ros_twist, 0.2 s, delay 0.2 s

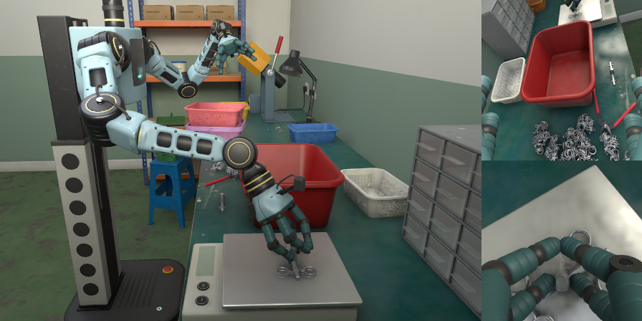R 535 -637 101, 50 -34 -80, -56 -83 0, 0, tips 19 -7 130, 19 5 131, -19 14 131, -19 -13 131. L 446 101 424, 22 -83 -52, -94 -4 -35, 112, tips 19 66 131, 19 -66 131, -19 -66 131, -19 66 131. Camera 384 -1240 487, 6 95 -32, 100 -6 0

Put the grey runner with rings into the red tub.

right_twist: {linear: {x: 0.003, y: 0.017, z: 0.092}, angular: {x: 0.00, y: 0.00, z: 0.00}}
right_gripper: {position: 0.000}
right_thumb: {thumb_x: 0.000, thumb_y: 0.000, thumb_z: 0.000}
right_index: {index_x: 0.000, index_y: 0.000, index_z: 0.000}
right_middle: {middle_x: 0.000, middle_y: 0.000, middle_z: 0.000}
right_ring: {ring_x: 0.000, ring_y: 0.000, ring_z: 0.000}
left_twist: {linear: {x: 0.000, y: 0.000, z: 0.000}, angular: {x: 0.00, y: 0.00, z: 0.00}}
left_gripper: {position: 0.112}
left_thumb: {thumb_x: 0.000, thumb_y: 0.000, thumb_z: 0.000}
left_index: {index_x: 0.000, index_y: 0.000, index_z: 0.000}
left_middle: {middle_x: 0.000, middle_y: 0.000, middle_z: 0.000}
left_ring: {ring_x: 0.000, ring_y: 0.000, ring_z: 0.000}
